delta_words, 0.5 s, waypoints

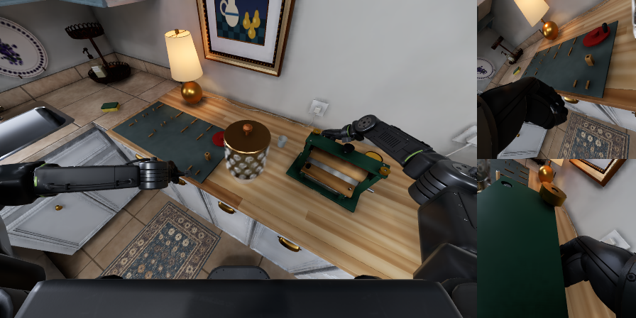R 379 542 494, -16 98 -9, -42 1 91, 9, tips 11 27 104, 22 53 106, 5 46 104, -8 36 47, -18 35 43. L -238 519 310, 0 100 0, 36 0 -93, 11, tips 12 -26 105, 21 -49 106, 5 -49 105, -8 -36 47, -18 -35 43. Base. Head 0 52. Camera 656, 0 79 61, 100 0 0

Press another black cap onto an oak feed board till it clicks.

R left 1 tipaway 0 open 21t502489500i499507500m500515501r500498504l500500503 L right 0 tipaway 0 close 11t504483495i497512496m500506499r500500500l500501500 B500500500
